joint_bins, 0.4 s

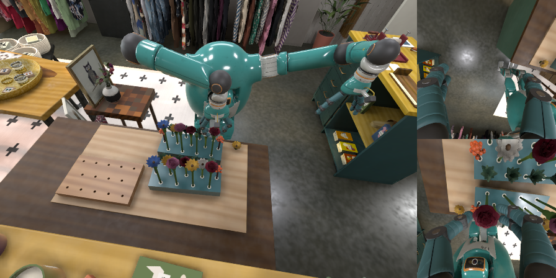R joints 147 57 -104 102 -52 81 -21, 433 -82 232, 0 0 -100, -5 -100 0, 43, tips 0 -32 146, 12 26 147, -12 30 147. L joints 136 94 -84 91 -66 115 -60, 426 395 324, 0 0 -100, 0 -100 0, 126, tips 0 75 145, 12 -74 147, -12 -74 147. Torso joints 433. Base. Camera 924 -177 823, -61 9 -79, 9 100 5

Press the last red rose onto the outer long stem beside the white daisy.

134 131 131 130 128 132 131 48 128 138 126 128 126 126 128 122 126 128 128 128 128 128 128 128 255 128 128 128 128 128 128 128 128 128 128 128 128 128
